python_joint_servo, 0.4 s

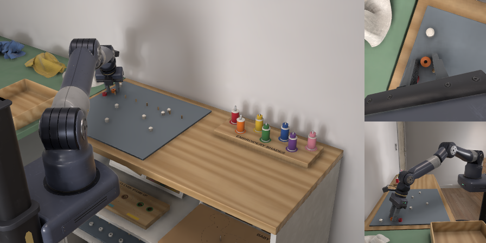R joints -35 83 25 0 47 0, 689 437 25, 35 24 -90, 58 -82 1, 31. Torso joints 534. Base. Camera -700 -991 1009, 69 52 -51, 59 -80 -3
arm.servo_j([-0.608, 1.456, 0.430, -0.004, 0.812, -0.005])
arm.gripper.move(0.031)
torso.move(0.534)
base.move(0.000, 0.000, 0.000)

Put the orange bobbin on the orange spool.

arm.servo_j([-0.608, 1.457, 0.427, -0.004, 0.816, -0.005])
arm.gripper.move(0.015)
